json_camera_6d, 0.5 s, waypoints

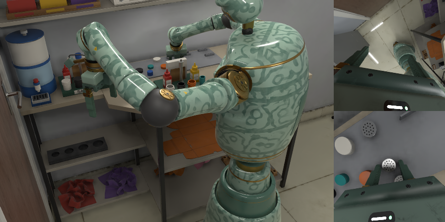R 52 -274 1959, 1 59 81, 99 -11 6, 50. L -195 -25 1062, 3 83 56, 39 -52 76, 110. Base. Camera 889, -3 -83 -56
{"right": {"position": [0.052, -0.274, 1.959], "rotation": [-0.123, -0.802, 0.584, 0.992, -0.108, 0.060], "gripper": 0.050}, "left": {"position": [-0.195, -0.025, 1.062], "rotation": [-0.919, -0.197, 0.342, 0.393, -0.522, 0.757], "gripper": 0.110}, "base": [0.000, 0.000, 0.000]}

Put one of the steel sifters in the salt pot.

{"right": {"position": [0.052, -0.274, 1.959], "rotation": [-0.125, -0.799, 0.589, 0.992, -0.114, 0.056], "gripper": 0.036}, "left": {"position": [-0.195, -0.025, 1.062], "rotation": [-0.919, -0.197, 0.341, 0.393, -0.522, 0.757], "gripper": 0.110}, "base": [0.000, 0.000, 0.000]}
